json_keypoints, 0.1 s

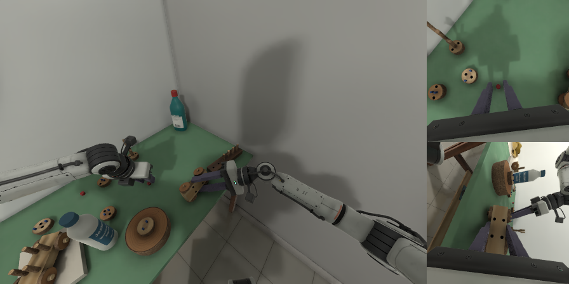R 450 24 763, 13 92 -37, 26 33 91, 43. L 497 230 752, 36 -3 -93, -8 -100 0, 31. Base. Head -6 43. Camera 152 -8 1263, 73 -7 -68, -10 -100 0
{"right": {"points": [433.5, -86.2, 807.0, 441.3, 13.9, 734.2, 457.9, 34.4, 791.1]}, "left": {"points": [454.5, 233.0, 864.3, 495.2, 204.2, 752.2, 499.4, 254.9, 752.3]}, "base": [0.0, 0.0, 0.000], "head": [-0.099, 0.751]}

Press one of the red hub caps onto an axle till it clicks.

{"right": {"points": [433.5, -85.9, 806.7, 442.8, 15.5, 737.8, 456.6, 32.9, 785.5]}, "left": {"points": [454.4, 233.1, 853.3, 495.2, 204.2, 741.2, 499.4, 254.9, 741.3]}, "base": [-0.3, 0.0, 0.000]}
